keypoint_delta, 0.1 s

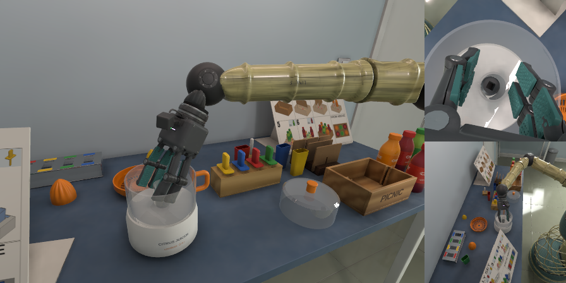R -101 258 379, -41 83 -37, -68 0 74, 52. Base. Camera 382, 1 38 92, 100 -3 0

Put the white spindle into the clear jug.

R500482500500500501500500501
